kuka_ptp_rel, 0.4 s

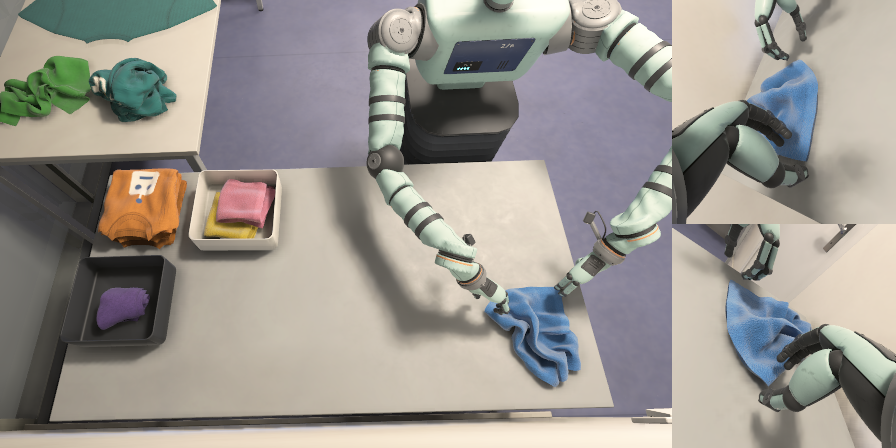R joints 69 21 -29 56 81 -68 -9, 683 -34 810, 8 12 -99, 58 80 14, 38, tips 13 14 105, 18 65 105, 4 65 105. L joints 97 55 -105 78 123 -26 -11, 640 166 804, 2 -2 -100, -69 72 -3, 36, tips 13 -15 104, 18 -64 105, 3 -64 105. Torso joints 174. Base. Camera 923 -379 1797, -42 -1 -91, 3 100 -3

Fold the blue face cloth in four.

R: PTP_REL {A1 1.52, A2 -3.03, A3 0.05, A4 -7.17, A5 0.02, A6 2.88, A7 -5.73}
R: GRIP(38.1)
L: PTP_REL {A1 -2.78, A2 -2.63, A3 1.59, A4 -3.63, A5 0.16, A6 0.16, A7 -1.81}
L: GRIP(36.1)
